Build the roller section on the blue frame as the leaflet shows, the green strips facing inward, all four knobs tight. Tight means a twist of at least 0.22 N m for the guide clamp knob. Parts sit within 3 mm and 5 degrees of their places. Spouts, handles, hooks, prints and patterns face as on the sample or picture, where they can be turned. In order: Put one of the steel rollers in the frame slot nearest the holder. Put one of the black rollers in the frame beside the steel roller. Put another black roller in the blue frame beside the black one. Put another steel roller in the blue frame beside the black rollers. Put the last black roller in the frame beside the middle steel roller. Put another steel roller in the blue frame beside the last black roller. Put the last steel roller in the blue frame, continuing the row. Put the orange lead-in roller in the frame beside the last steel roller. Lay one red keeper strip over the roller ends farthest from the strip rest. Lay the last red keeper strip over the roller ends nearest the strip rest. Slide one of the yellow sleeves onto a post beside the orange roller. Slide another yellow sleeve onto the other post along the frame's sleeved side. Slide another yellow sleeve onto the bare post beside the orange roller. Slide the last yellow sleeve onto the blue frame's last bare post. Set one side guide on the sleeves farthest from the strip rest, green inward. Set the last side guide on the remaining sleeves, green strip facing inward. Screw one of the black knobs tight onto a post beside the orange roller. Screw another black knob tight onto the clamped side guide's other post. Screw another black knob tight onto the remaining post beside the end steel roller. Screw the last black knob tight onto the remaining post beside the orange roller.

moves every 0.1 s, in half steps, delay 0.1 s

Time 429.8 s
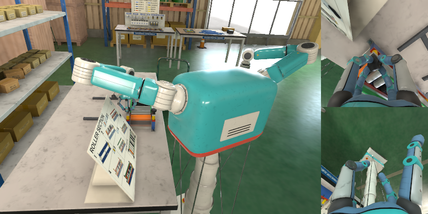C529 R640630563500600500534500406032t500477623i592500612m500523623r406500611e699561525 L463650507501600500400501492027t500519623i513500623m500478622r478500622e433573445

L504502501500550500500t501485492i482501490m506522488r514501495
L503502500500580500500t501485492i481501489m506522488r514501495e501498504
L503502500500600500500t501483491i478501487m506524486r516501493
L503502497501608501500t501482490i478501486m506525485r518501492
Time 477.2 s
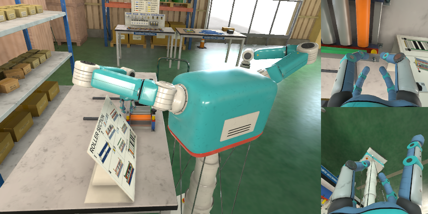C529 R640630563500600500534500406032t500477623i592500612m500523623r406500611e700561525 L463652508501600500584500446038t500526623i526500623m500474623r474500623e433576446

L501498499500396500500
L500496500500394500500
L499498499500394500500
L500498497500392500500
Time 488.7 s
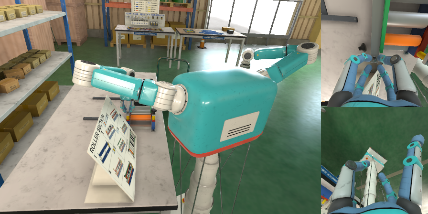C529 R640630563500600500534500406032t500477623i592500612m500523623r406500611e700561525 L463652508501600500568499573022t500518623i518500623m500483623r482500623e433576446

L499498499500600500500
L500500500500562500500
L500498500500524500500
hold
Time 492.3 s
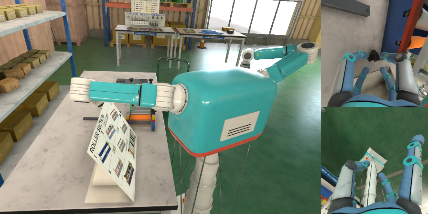C529 R640630563500600500534500406032t500477623i592500612m500523623r406500611e699561525 L449673504550586511544464582041t500528623i527500623m500472623r472500623e431590437

L516524501i501500500r499500500
L517524503500498500500
L514520503
L508512500
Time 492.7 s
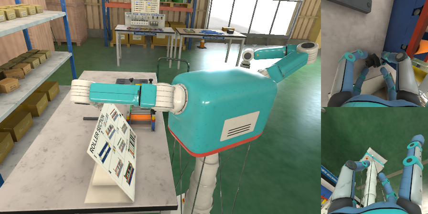C529 R640630563500600500534500406032t500477623i592500612m500523623r406500611e699561525 L452679505549586513541464584044t500529623i529500623m500471623r471500623e431592438

hold
hold
Lt500496500i498500501m500502501r504500500
Li497500501m500503501r505500500
Lt500496500i497500501m500503501r505500500
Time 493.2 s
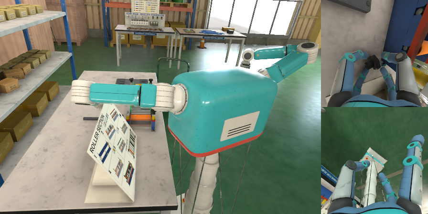C529 R640630563500600500534500406032t500477623i592500612m500523623r406500611e699561525 L453679505549586513541464584040t500527623i526500623m500474622r472500623e431593438

Lt500496501i496500501m500503501r505500500
Lt500496501i496500501m500504501r505500500
L501500499t500495500i496500500m500504500r505500500
Lt500494499i495500500m500504500r505500500
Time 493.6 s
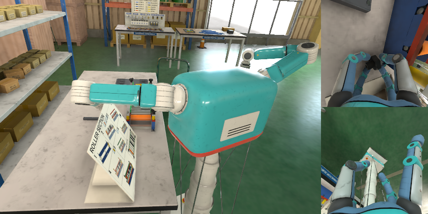C529 R640630563500600500534500406032t500477623i592500612m500523623r406500611e699561525 L453680505549586513541464584030t500522624i521500623m500479623r478500623e431593438

Lt500494500i495500500m500505500r505500500
Lt500495500i495500500r505500500
Lt500495500i497500500m500505500r506500500
Lt500498499i497500499m500502499r504500499
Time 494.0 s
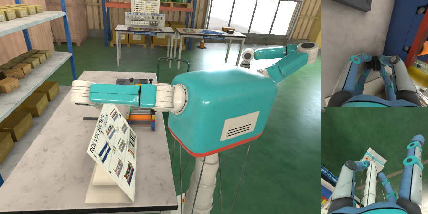C529 R640630563500600500534500406032t500477623i592500612m500523623r406500611e699561525 L453680505549586513541464584021t500516624i517500624m500482623r482500624e431593439

Lt500495497i492500496m500507496r508500496
Lt500492495i486500493m500512493r512500493
Lt500491495i485500492m500513493r512500493
Lt500492496m500512494
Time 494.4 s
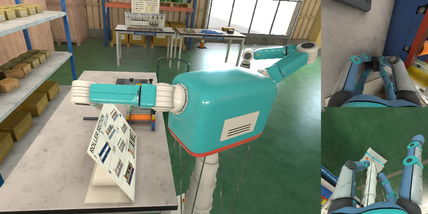C529 R640630563500600500534500406032t500477623i592500612m500523623r406500611e699561525 L453680505549586513541464584018t500515623i517500623m500484622r485500623e431593439

hold
Li487500494r509500496
Lm501512495
hold
L499494499
L487480496i486500493m501512494
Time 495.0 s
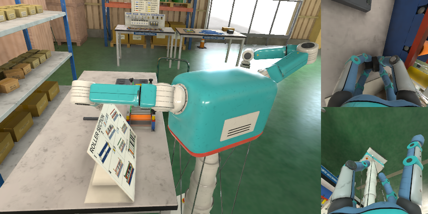C529 R640630563500600500534500406032t500477623i592500612m500523623r406500611e699561525 L453680505549586513541464584017t500514622i516500623m500484622r485500622e431593439

L473466496500496500500
L455470495499488501500m501512494
L443482495499482501500m502512494
L434492496499476501500m502512494
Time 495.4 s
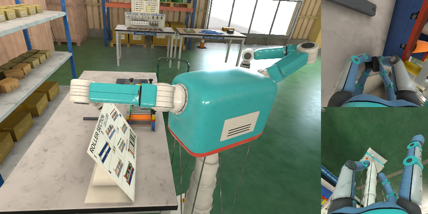C529 R640630563500600500534500406032t500477623i592500612m500523623r406500611e699561525 L447675504549586514538464585017t500514622i516500623m500484622r485500622e431591436

L432498498499474501500m502512494
L432500498500474503500m502512494
L432498498500474503500m502512494
L429498498500472503500m502512494
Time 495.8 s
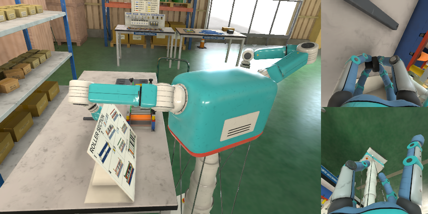C529 R640630563500600500534500406032t500477623i592500612m500523623r406500611e699561525 L433675504544587522522465591017t500514622i516500623m500484622r485500622e431591434

L432498498500472500500m502512494
L432498498500474500500m502512494e500506508
L435498498501476499500m502512494
L442502499503478500500m503512494
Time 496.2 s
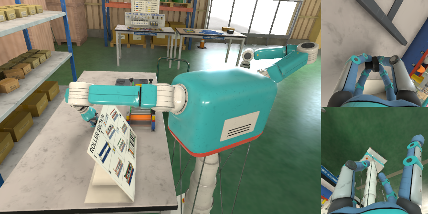C529 R640630563500600500534500406032t500477623i592500612m500523623r406500611e699561525 L417675503538587530504466594017t500514622i516500623m500484622r485500622e431592434

L455510497500482500500m503512494
L473520499500490500500t501493497m503512494
L490526499500496500500t500495498i489500495m502509496r507500497
L499518499t500498499i496500498m501503498r502500499
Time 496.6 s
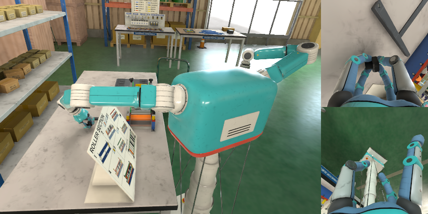C529 R640630563500600500534500406032t500477623i592500612m500523623r406500611e700561525 L408676503535587535492465593017t500514622i516500623m500484622r485500622e431596437

L500504500t500501500i501500500m500499500r499500500
Lt500502500i502500500m500498500r498500500
Lt500503500i503500500m500497500r497500500
Lt500504500i504500500m500496500r496500500
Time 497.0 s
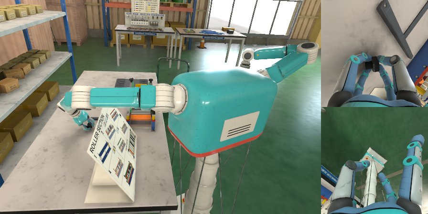C529 R640630563500600500534500406032t500477623i592500612m500523623r406500611e700561525 L407680503534587536491465593020t500516623i518500623m500482623r484500623e431598438

Lt500511500i511500500m500489500r489500500
Li512500500m500492500r491500500
Lt500507500i512500500m500493500
Li510500500m500494501
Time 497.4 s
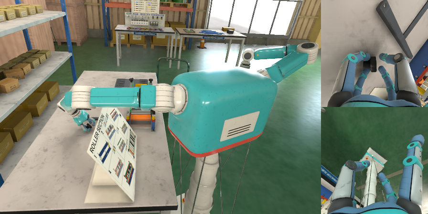C529 R640630563500600500534500406032t500477623i592500612m500523623r406500611e700561525 L407680504534587536491465593035t500525623i524500622m500476622r476500623e431598437

Li509500501
Lm500495502
Li506500502
hold
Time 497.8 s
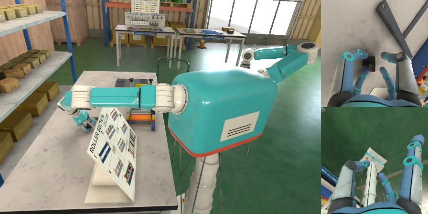C529 R640630563500600500534500406032t500477623i592500612m500523623r406500611e699561525 L407679504534587536491465593041t500528623i529500622m500473622r473500623e431598437

Li505500503m500495502
L499500496t500502501i507500503m500493502r497500501
L494486492t500502500
L489472486499500501500m500493501r498500500
L493468490494500506500t500501500i502500501m500498500r499500500
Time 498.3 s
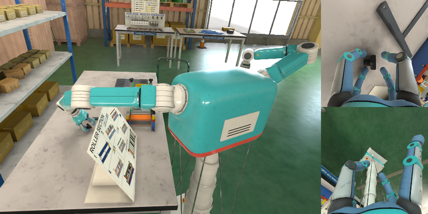C529 R640630563500600500534500406032t500477623i592500612m500523623r406500611e699561525 L406678502534587536491465593047t500529623i534500624m500468624r471500623e431597437

L499472496489500511500i496500499m500502499
L503478503485500516500i495500499m500504499
L506482506480500517500i495500499
L509484506479500518500
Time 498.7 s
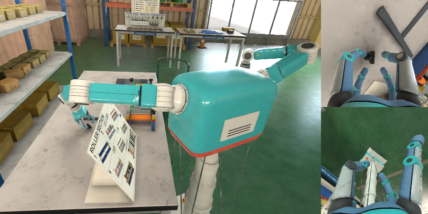C529 R640630563500600500534500406032t500477623i592500612m500523623r406500611e699561525 L406673502526593528494473596047t500530623i532500624m500469624r471500623e431591436

L509484506480500520500
L506482506480500520500
L506484506480500520500
L507486507482500518500
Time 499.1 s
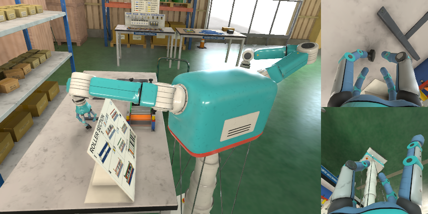C529 R640630563500600500534500406032t500477623i592500612m500523623r406500611e699561525 L407670503512598513497487599046t500530623i530500624m500470623r471500623e431585439

L506486506483500517500
L504488504486500514500
L504490501489500509500
hold
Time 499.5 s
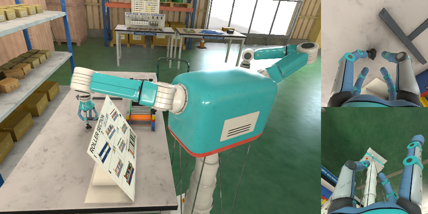C529 R640630563500600500534500406032t500477623i592500612m500523623r406500611e700561525 L407668504501600502497498600046t500530623i530500624m500470623r471500623e432582443

L501496499499500501500
hold
L499498499
hold
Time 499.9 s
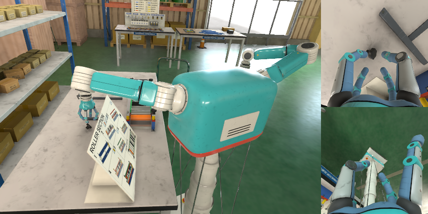C529 R640630563500600500534500406032t500477623i592500612m500523623r406500611e700561525 L408667504500600500497500600046t500530623i530500624m500470623r471500623e432581444

hold
Le501494504
L503498500e504482513
Le507472521
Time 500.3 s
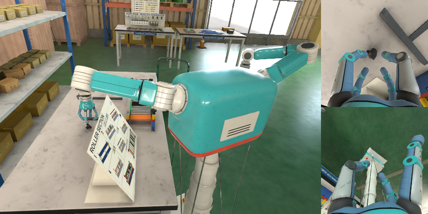C529 R640630563500600500534500406032t500477623i592500612m500523623r406500611e700561525 L407668504500600500497500600046t500530623i530500624m500470623r471500623e432581444

Le507474524
Le509474523
Le510474521
Le511474525
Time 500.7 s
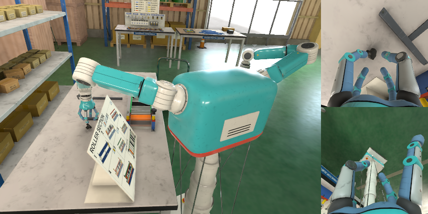C529 R640630563500600500534500406032t500477623i592500612m500523623r406500611e699561525 L408668504500600500497500600046t500530623i530500624m500470623r471500623e434575449

Le513474527
L500496500e513476527
Le513480527
Le513482527
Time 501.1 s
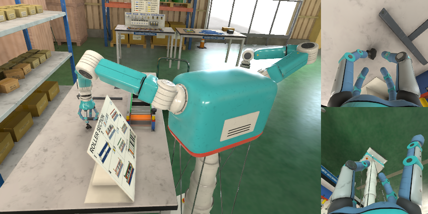C529 R640630563500600500534500406032t500477623i592500612m500523623r406500611e700561525 L408668504500600500497500600046t500530623i530500624m500470623r471500623e436570454

hold
hold
hold
hold
hold
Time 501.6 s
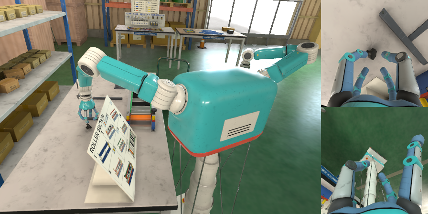C529 R640630563500600500534500406032t500477623i592500612m500523623r406500611e699561525 L407668504500600500497500600046t500530623i530500624m500470623r471500623e438567458

L503498500493498504500
L501500501487496510500
L503502506482496513500e513504532
L504504504477494514500
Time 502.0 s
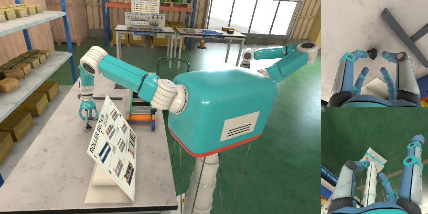C529 R640630563500600500534500406032t500477623i592500612m500523623r406500611e699561525 L408668504496600494495506600046t500530623i530500624m500470623r471500623e439567461

L503506503476494519500e514516542
L503504506477494520500e514518540
L503504506476494519500e514524537
L503504506476494519500
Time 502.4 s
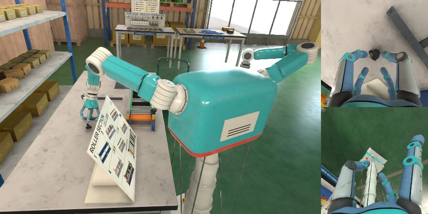C529 R640630563500600500534500406032t500477623i592500612m500523623r406500611e700561525 L408669505484596476489522597046t500530623i530500624m500470623r471500623e442570469

L504506504476494519500e516532538
L506506506479494518500
L504506504479494518500e514538531
L503506503477496520500
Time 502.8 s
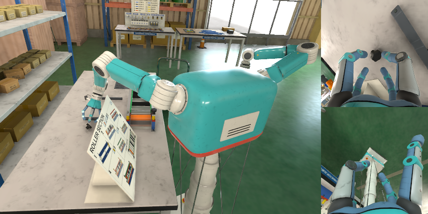C529 R640630563500600500534500406032t500477623i592500612m500523623r406500611e700561525 L408671506473587460481536591046t500530623i530500624m500470623r471500623e446576477

L503506503477496520500e517546531
L503506506479496518500
L501506501483496514500e514544520
L500508497487496513500
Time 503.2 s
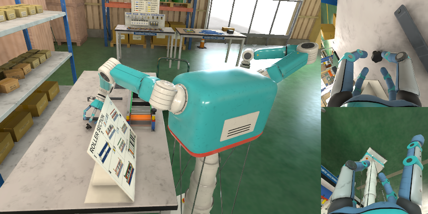C529 R640630563500600500534500406032t500477623i592500612m500523623r406500611e700561525 L408672507463575445472547584046t500530623i530500624m500470623r471500623e449585484

L494514489493498507500e501530501
L490520484497500503500e490528484
L489524480e486528480
L489522480e486526480
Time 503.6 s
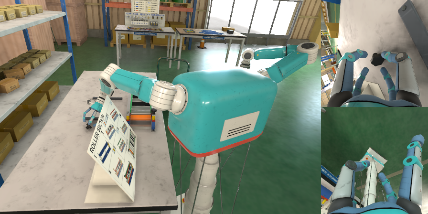C529 R640630563500600500534500406032t500477623i592500612m500523623r406500611e700561525 L407676504461571441469550581046t500530623i530500624m500470623r471500623e450592484

L491512489e493514487
hold
hold
hold
L510484510t500502501
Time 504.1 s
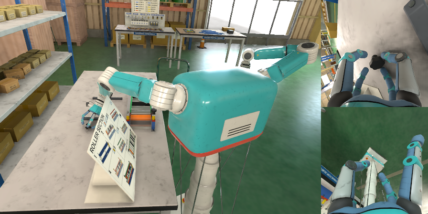C529 R640630563500600500534500406032t500477623i592500612m500523623r406500611e699560525 L405678503460571441469550581044t500528623i530500624m500470623r471500623e448595482

L516470518
L510478513t500501500
L500500497
L491518486
